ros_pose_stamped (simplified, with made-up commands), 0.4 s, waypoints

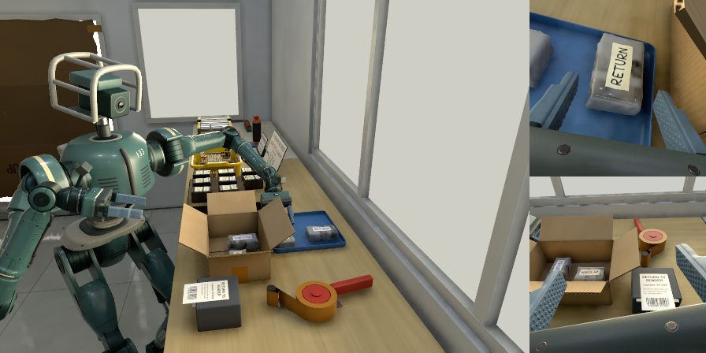R 395 -119 292, 59 77 -24, 80 -57 17, 110. L 456 382 57, 65 -52 -56, -63 -78 -1, 76. Base. Camera 1164 -539 690, -60 71 -36, 76 64 -1
right_pose: {position: {x: 0.3952, y: -0.1193, z: 0.2919}, orientation: {x: -0.675, y: -0.408, z: -0.574, w: 0.221}}
right_gripper: {position: 0.1100}
left_pose: {position: {x: 0.4563, y: 0.3820, z: 0.0565}, orientation: {x: 0.831, y: -0.295, z: 0.446, w: 0.154}}
left_gripper: {position: 0.0756}
base: {forward: 0.0000, left: 0.0000, turn_left: 0.000}

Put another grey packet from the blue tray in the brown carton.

right_pose: {position: {x: 0.3951, y: -0.1193, z: 0.2920}, orientation: {x: -0.675, y: -0.408, z: -0.574, w: 0.221}}
left_pose: {position: {x: 0.4790, y: 0.3630, z: 0.0379}, orientation: {x: 0.832, y: -0.296, z: 0.443, w: 0.153}}
base: {forward: 0.0000, left: 0.0003, turn_left: 0.000}
